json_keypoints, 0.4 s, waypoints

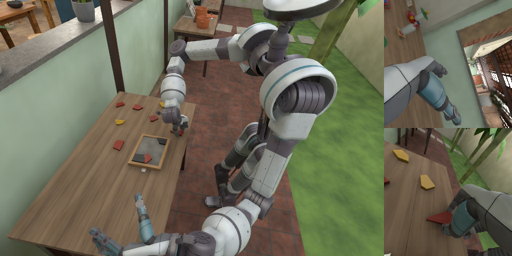R 371 -196 21, 1 -1 -100, -68 -73 0, 23, tips 22 28 153, 22 89 155, 9 54 92. L 607 476 347, 59 -80 13, -80 -54 26, 119, tips 21 13 152, 30 -130 154, 6 -130 154. Base. Camera 474 748 949, -14 -72 -68, -99 11 9
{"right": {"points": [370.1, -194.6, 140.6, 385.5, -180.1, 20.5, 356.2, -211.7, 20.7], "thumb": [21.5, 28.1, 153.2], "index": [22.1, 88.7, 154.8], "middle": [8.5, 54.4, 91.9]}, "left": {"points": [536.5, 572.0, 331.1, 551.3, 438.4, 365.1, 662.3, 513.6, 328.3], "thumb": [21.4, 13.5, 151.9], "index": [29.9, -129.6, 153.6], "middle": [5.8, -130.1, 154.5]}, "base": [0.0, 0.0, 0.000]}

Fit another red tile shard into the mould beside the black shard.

{"right": {"points": [371.0, -195.0, 144.0, 381.3, -185.9, 24.0, 363.5, -205.1, 23.9], "thumb": [22.0, 37.0, 151.2], "index": [23.1, 77.4, 152.8], "middle": [8.6, 53.6, 85.2]}, "left": {"points": [537.0, 572.0, 331.1, 551.7, 438.4, 365.1, 662.7, 513.5, 328.4]}, "base": [0.0, 0.2, 0.000]}
